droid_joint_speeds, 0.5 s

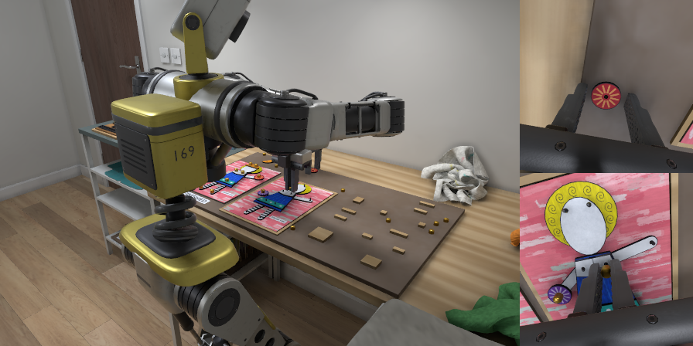R joints 83 10 -101 100 80 -79 87, 355 28 55, 0 0 -100, 8 -100 0, 12. L joints 83 13 -106 52 95 -72 -46, 566 115 24, 0 0 -100, -100 -8 0, 46. Torso joints 389. Base. Camera -427 -668 555, 63 67 -40, 72 -70 -3

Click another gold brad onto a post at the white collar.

[-0.03, -0.01, -0.02, -0.02, -0.03, 0.02, 0.00, 1.00, 0.00, 0.00, 0.00, 0.00, 0.00, 0.00, 0.00, 0.58, 0.000, 0.000, 0.000, 0.000]
